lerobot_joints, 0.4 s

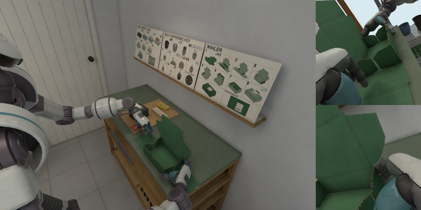R joints 17 33 -7 99 85 -44 6, 637 -208 29, 5 85 -53, 100 0 9, 119, tips 19 -17 148, 29 141 145, 6 137 153. L joints 40 34 -29 97 79 -65 -52, 650 104 33, 8 -26 -96, -26 93 -27, 44, tips 20 -13 154, 21 -99 155, 9 -54 93. Torso joints 516. Base. Camera 220 -685 866, 47 69 -55, 83 -56 -1
{"right_j1.pos": 17.2, "right_j2.pos": 32.8, "right_j3.pos": -6.6, "right_j4.pos": 99.1, "right_j5.pos": 85.2, "right_j6.pos": -43.6, "right_j7.pos": 6.5, "right_grip.pos": 100, "right_thumb_x.pos": 18.7, "right_thumb_y.pos": -17.3, "right_thumb_z.pos": 148.4, "right_index_x.pos": 29.4, "right_index_y.pos": 140.9, "right_index_z.pos": 144.5, "right_middle_x.pos": 5.9, "right_middle_y.pos": 136.6, "right_middle_z.pos": 152.9, "left_j1.pos": 40.0, "left_j2.pos": 33.5, "left_j3.pos": -28.5, "left_j4.pos": 97.3, "left_j5.pos": 79.1, "left_j6.pos": -64.6, "left_j7.pos": -51.9, "left_grip.pos": 37, "left_thumb_x.pos": 20.3, "left_thumb_y.pos": -12.7, "left_thumb_z.pos": 153.7, "left_index_x.pos": 21.4, "left_index_y.pos": -99.3, "left_index_z.pos": 154.8, "left_middle_x.pos": 8.7, "left_middle_y.pos": -54.1, "left_middle_z.pos": 92.8, "t1.pos": 516.4, "forward.pos": 0.0, "left.pos": 0.0, "turn_left.pos": 0.0}

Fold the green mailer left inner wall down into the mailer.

{"right_j1.pos": 17.3, "right_j2.pos": 32.9, "right_j3.pos": -6.8, "right_j4.pos": 99.1, "right_j5.pos": 84.9, "right_j6.pos": -43.8, "right_j7.pos": 6.9, "right_grip.pos": 100, "right_thumb_x.pos": 19.8, "right_thumb_y.pos": 1.7, "right_thumb_z.pos": 152.4, "right_index_x.pos": 29.3, "right_index_y.pos": 139.2, "right_index_z.pos": 145.2, "right_middle_x.pos": 5.6, "right_middle_y.pos": 118.1, "right_middle_z.pos": 155.8, "left_j1.pos": 39.7, "left_j2.pos": 33.1, "left_j3.pos": -28.3, "left_j4.pos": 97.3, "left_j5.pos": 79.8, "left_j6.pos": -64.1, "left_j7.pos": -52.2, "left_grip.pos": 24, "left_thumb_x.pos": 24.6, "left_thumb_y.pos": -25.1, "left_thumb_z.pos": 152.7, "left_index_x.pos": 21.3, "left_index_y.pos": -99.4, "left_index_z.pos": 154.8, "left_middle_x.pos": 8.7, "left_middle_y.pos": -54.4, "left_middle_z.pos": 92.4, "t1.pos": 516.2, "forward.pos": 0.0, "left.pos": 0.1, "turn_left.pos": 0.0}
